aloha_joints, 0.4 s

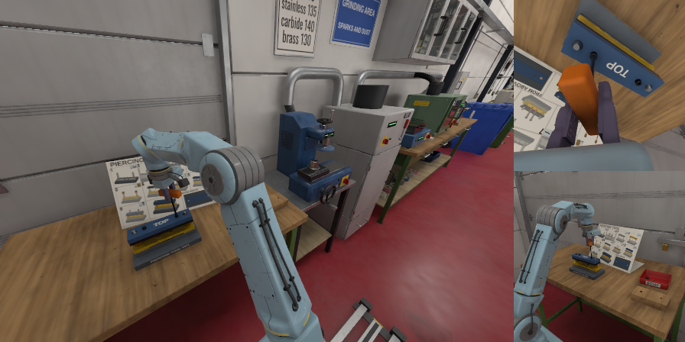R joints 0 28 22 73 -40 96 -54, 590 120 218, 1 0 -100, -71 71 -1, 21. Torso joints 451. Base. Camera 15 134 586, 73 -49 -48, -56 -83 0
[0.007, 0.485, 0.378, 1.278, -0.693, 1.681, -0.935, 0.29, 0.451, 0.000, 0.000, 0.000]

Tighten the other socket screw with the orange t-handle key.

[-0.082, 0.498, 0.245, 1.235, -0.637, 1.698, -0.145, 0.00, 0.450, 0.000, 0.000, 0.000]
